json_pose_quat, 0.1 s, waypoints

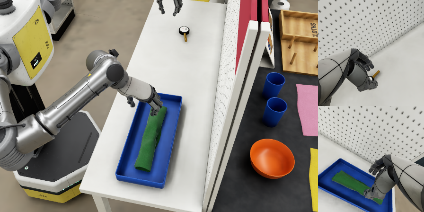R 620 -215 181, -1 13 -99, 100 -1 -1, 58, tips 13 14 134, 25 88 135, 7 88 135, -12 88 131. L 598 391 156, 7 -11 -99, -100 6 -7, 40, tips 14 -23 134, 24 -79 135, 6 -79 135, -11 -79 131. Base. Camera 812 -878 988, -13 63 -76, 98 20 0
{"right": {"position": [0.620, -0.215, 0.181], "rotation": [0.049, -0.709, -0.702, -0.039], "gripper": 0.058, "thumb": [0.013, 0.014, 0.134], "index": [0.025, 0.088, 0.135], "middle": [0.007, 0.088, 0.135], "ring": [-0.012, 0.088, 0.131]}, "left": {"position": [0.598, 0.391, 0.156], "rotation": [0.013, 0.682, -0.728, 0.063], "gripper": 0.040, "thumb": [0.014, -0.023, 0.134], "index": [0.024, -0.079, 0.135], "middle": [0.006, -0.079, 0.135], "ring": [-0.011, -0.079, 0.131]}, "base": [0.000, 0.000, 0.000]}

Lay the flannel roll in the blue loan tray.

{"right": {"position": [0.615, -0.215, 0.193], "rotation": [0.051, -0.709, -0.703, -0.037], "thumb": [0.012, 0.014, 0.134], "index": [0.025, 0.089, 0.135]}, "left": {"position": [0.598, 0.392, 0.155], "rotation": [0.012, 0.682, -0.728, 0.064], "index": [0.025, -0.078, 0.135]}}
